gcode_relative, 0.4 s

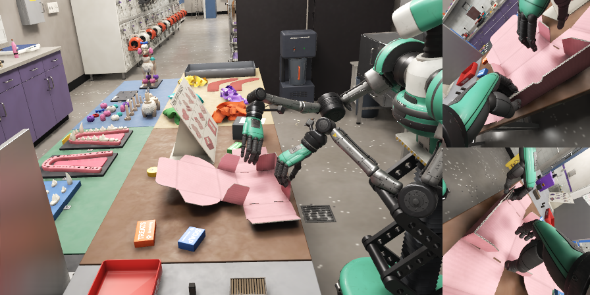R 604 -91 883, 29 3 -96, -11 99 0, 68, tips 15 8 125, 21 93 126, 4 90 125, -13 90 122, -27 86 110. L 492 55 856, 5 0 -100, -99 -9 -5, 3, tips 15 -43 121, 20 -62 123, 3 -59 126, -12 -59 122, -28 -61 110. Base. Camera 663 1177 1476, 4 -92 -40, -100 -1 -5

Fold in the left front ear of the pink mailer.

T1 G91 G1 X8.3 Y-9.5 Z23.8 A1.4 B-9.7 C-0.2 S40.5
T1 M100 (thumb) 0.3 14.4 0.2
T1 M100 (index) 0.0 -14.7 0.0
T1 M100 (middle) 0.1 -15.2 0.1
T1 M100 (ring) 0.0 -14.5 0.0
T1 M100 (little) 0.1 -12.0 0.2
T2 G91 G1 X0.0 Y0.0 Z0.0 A0.0 B0.0 C0.0 S0.0
T2 M100 (thumb) -0.2 1.1 1.0
T2 M100 (middle) 0.1 1.1 -1.2
